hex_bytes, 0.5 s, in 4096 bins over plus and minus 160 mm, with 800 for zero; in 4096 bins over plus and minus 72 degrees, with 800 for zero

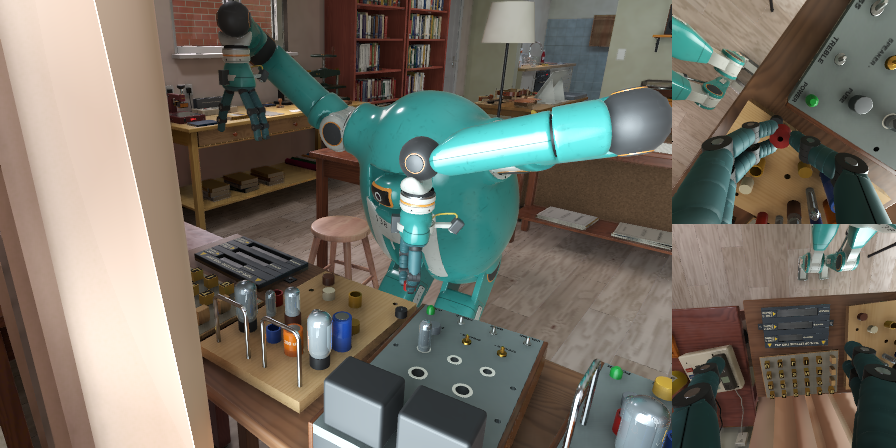R -218 198 1118, 0 100 0, 75 0 -66, 126, tips 0 -75 146, 12 74 147, -12 74 147. L 140 418 788, -1 100 4, -7 4 -100, 10, tips 0 13 144, 12 -15 146, -12 -15 146. Base. Camera 520, 0 36 93, 100 -1 0

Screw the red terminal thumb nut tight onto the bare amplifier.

800800800800800800000800800800800800800800800800BB6C627A07F47CD386FFE800800800800800800800800800800800800
